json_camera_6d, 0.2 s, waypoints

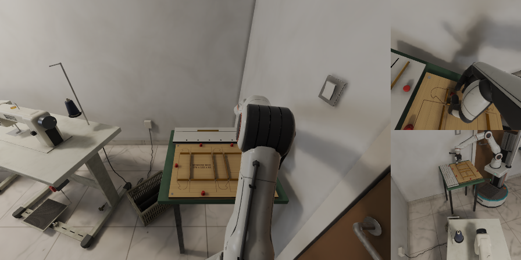R 311 136 895, -18 76 62, 94 32 -11, 4, tips 24 49 154, 25 86 157, 9 62 105, -14 57 94, -30 56 85. Base. Head -23 36. Camera 1473, 0 -81 -59
{"arm": {"position": [0.311, 0.136, 0.895], "rotation": [0.286, -0.566, 0.773, 0.941, 0.320, -0.114], "gripper": 0.004, "thumb": [0.024, 0.049, 0.154], "index": [0.025, 0.086, 0.157], "middle": [0.009, 0.062, 0.105], "ring": [-0.014, 0.057, 0.094], "little": [-0.030, 0.056, 0.085]}, "base": [0.000, 0.000, 0.000], "head": [-0.400, 0.627]}

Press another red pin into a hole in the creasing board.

{"arm": {"position": [0.311, 0.141, 0.898], "rotation": [0.261, -0.572, 0.778, 0.949, 0.299, -0.099], "gripper": 0.004, "thumb": [0.025, 0.049, 0.154], "index": [0.025, 0.085, 0.157], "middle": [0.009, 0.062, 0.106], "ring": [-0.014, 0.057, 0.093], "little": [-0.030, 0.056, 0.085]}, "base": [0.000, 0.000, 0.000], "head": [-0.400, 0.627]}
